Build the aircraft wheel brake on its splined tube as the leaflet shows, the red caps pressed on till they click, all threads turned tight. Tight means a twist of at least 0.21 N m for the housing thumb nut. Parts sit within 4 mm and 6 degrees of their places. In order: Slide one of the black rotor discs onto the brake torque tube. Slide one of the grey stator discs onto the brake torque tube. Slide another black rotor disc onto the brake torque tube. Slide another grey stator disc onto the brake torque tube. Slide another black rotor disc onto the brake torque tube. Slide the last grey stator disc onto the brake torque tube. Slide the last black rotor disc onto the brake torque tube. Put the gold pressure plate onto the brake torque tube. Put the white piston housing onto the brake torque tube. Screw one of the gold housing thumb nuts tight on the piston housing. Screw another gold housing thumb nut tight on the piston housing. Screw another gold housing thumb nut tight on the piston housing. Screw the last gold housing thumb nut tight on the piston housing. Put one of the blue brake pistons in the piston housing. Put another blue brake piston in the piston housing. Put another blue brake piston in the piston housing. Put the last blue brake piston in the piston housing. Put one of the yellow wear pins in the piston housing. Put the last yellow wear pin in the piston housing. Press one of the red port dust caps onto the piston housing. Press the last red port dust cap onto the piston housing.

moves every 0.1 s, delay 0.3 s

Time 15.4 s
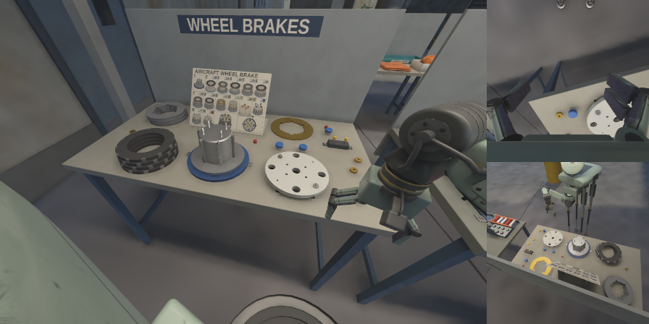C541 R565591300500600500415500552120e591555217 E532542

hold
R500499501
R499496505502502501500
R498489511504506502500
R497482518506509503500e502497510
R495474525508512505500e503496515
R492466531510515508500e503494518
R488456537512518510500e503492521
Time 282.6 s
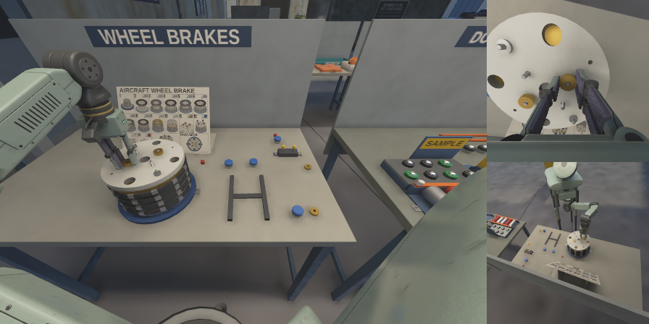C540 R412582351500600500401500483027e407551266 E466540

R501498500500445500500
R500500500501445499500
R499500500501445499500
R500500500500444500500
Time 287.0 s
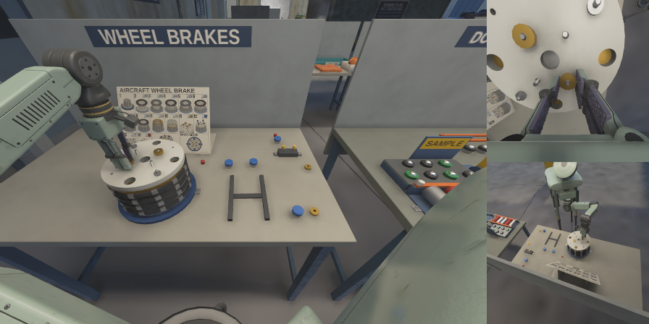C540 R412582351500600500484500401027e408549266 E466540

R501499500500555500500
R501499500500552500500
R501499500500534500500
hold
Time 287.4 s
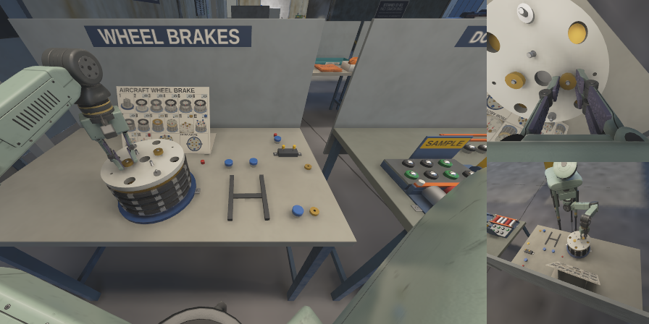C540 R412582351500600500416500445027e408550266 E466540

hold
hold
R501499500500477500510
R501499500500454500508
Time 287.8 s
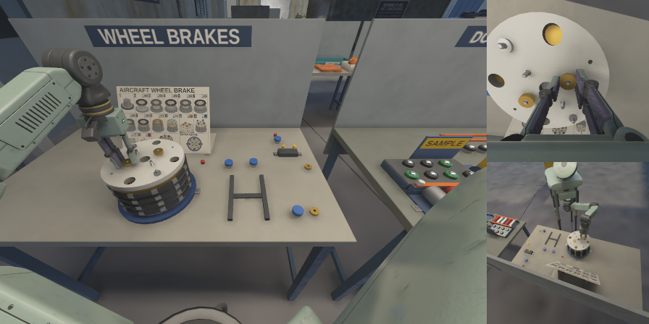C540 R412582351500600500402500482027e407553267 E466540

R501499500500445500500
R500499500500443500500
R499500500500444499500
R499500500501445500500
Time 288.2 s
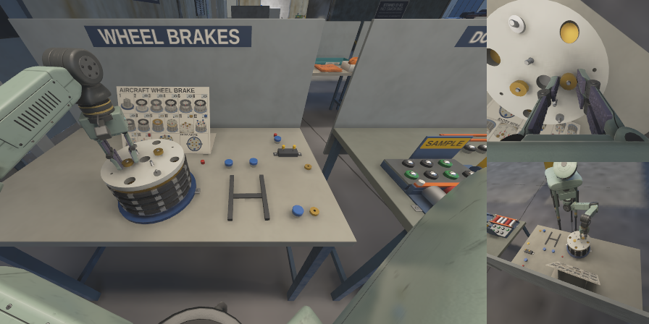C540 R412582351500600500418500443034e407551266 E466540

R500500500500444500500e505485494
R500500500500445500500
R500500500500444500500
R500500500500445499500
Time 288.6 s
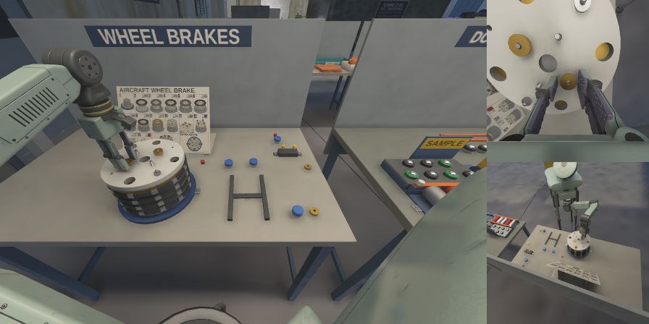C540 R412582351500600500488500401035e409546265 E466540

R499499500501445500500e501497498
R499500500500444500500
R500500500500443500500e500500500
R500500500500445500500e499501500
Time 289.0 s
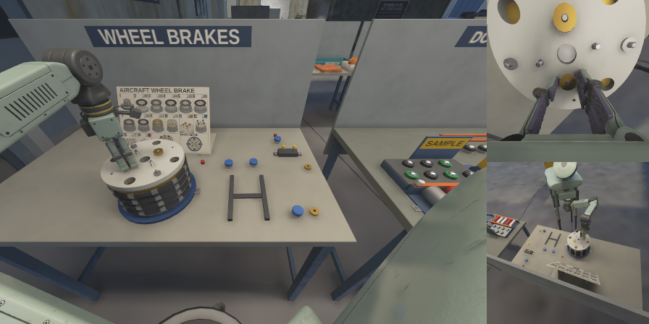C540 R412582351500600500565500424035e411540263 E466540

R500500500500446500500e500499499
R499500500500445500500e500501499
R500500500500445500500e500501499
R500500500500444500500e498503500
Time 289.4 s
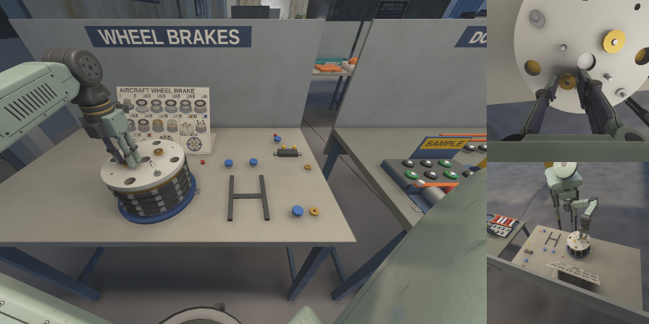C540 R412582351500600500600500499035e411540263 E466540

R500500499500445500500
R500500499500444500500e499502499
R500500500500443500500
R500500500500444500500e500501500
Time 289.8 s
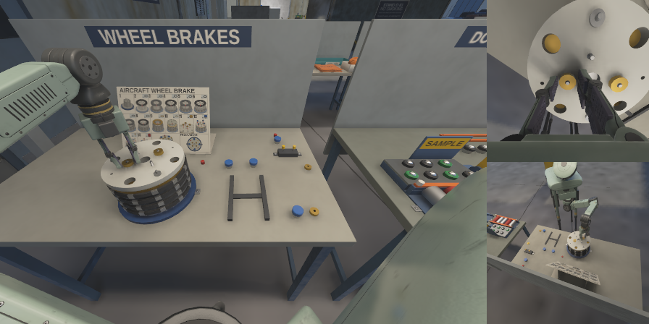C540 R412582351500600500569500573035e411541263 E466540

R500499500500445500500e499502500
R500500500500453500485
R500501500500491500500
R500500500500533500500
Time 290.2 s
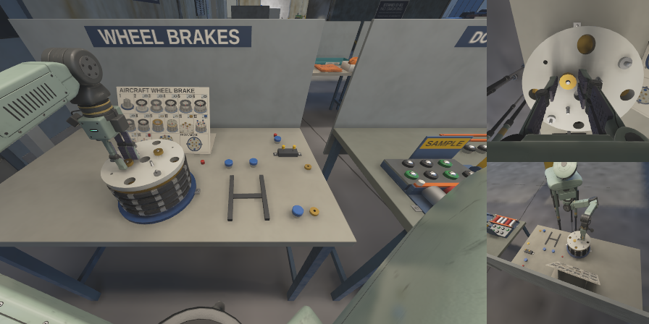C540 R412582351500600500491500600035e411540263 E466540

R500500500500552500500
R500500500500556500500
R500500501500557500500
R500500501500556500500
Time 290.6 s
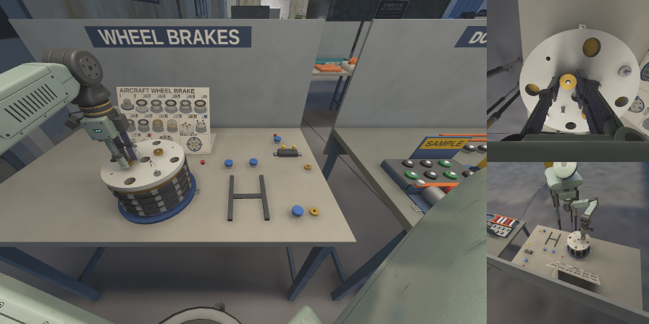C540 R412582351500600500495500600028e411541263 E466540

R501500501500557500490
R501501500500555500500
R501501499500542499500
R500500501500482500500
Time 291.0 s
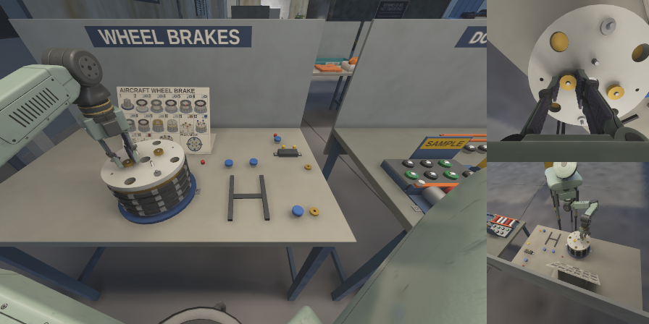C540 R412582351499600500571500571028e409546264 E466540

hold
hold
hold
hold
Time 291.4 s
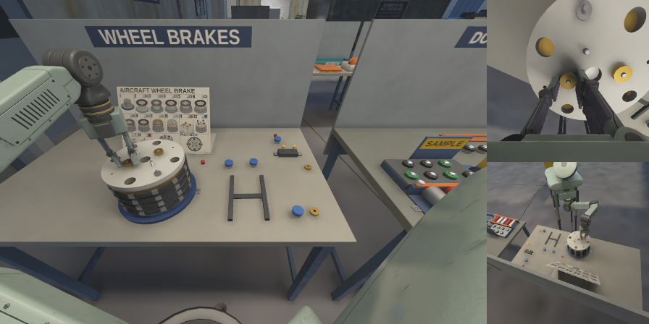C540 R412582351500600499582501557028e408549265 E466540

R499498502501502500500
R499497502501505500500
hold
hold
R499497502501503500500
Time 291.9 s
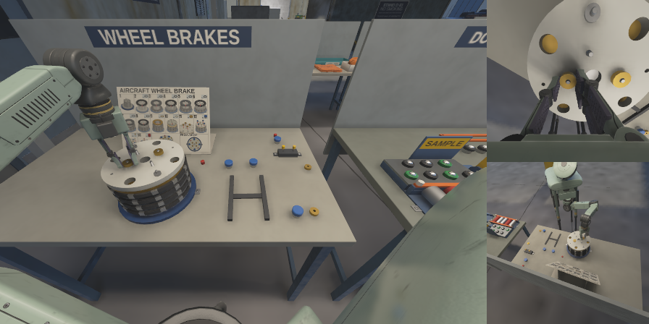C540 R412582351500600499582501558027e408548265 E466540

R499497502501506500500
hold
hold
R500500500500500500500
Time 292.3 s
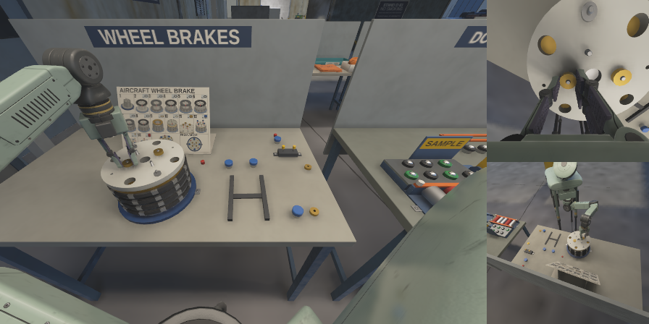C540 R412582351500600499584501554027e408548266 E466540

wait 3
R500500500500500500512
R500499501
R500498501501500501500
hold
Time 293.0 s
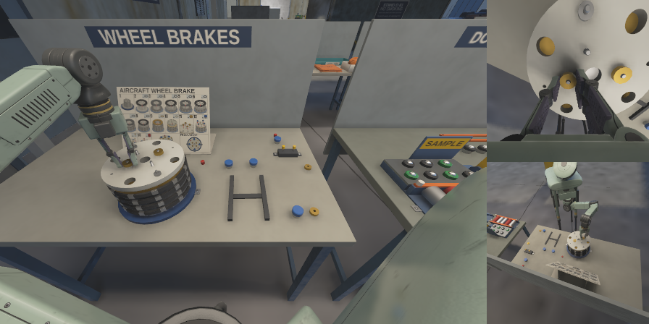C540 R412582351500600499586500551027e408548266 E466540

hold
hold
R500499500500500500511
R501491500
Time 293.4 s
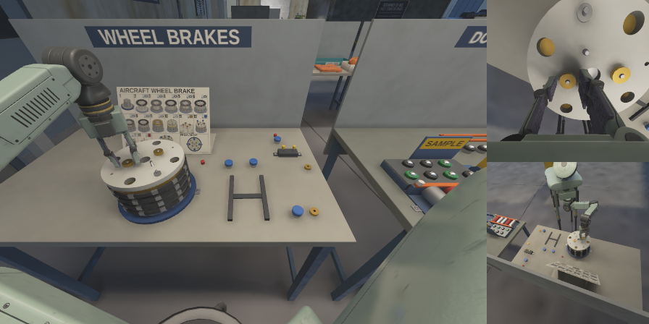C540 R412581351499600500586501550039e408548265 E466540

R504482500500501500500
R521483498500505500500
R541490495500511500500
R555497494500517500500
R560500493500520500500
